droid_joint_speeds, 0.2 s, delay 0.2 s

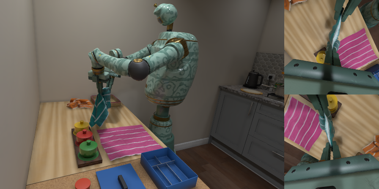R joints 62 4 -71 97 91 -116 56, 404 83 253, 15 21 -96, 90 -44 5, 9. L joints 66 43 -68 98 118 -106 -31, 449 174 250, -8 -26 -96, -90 43 -4, 2. Torso joints 451. Base. Camera 353 1168 537, -15 -95 -28, -99 13 10

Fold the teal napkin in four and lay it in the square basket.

[0.00, 0.00, 0.00, 0.01, 0.00, 0.00, 0.00, 0.96, 0.00, 0.00, 0.00, 0.00, 0.00, 0.00, 0.01, 1.00, 0.000, 0.000, 0.000, 0.00]
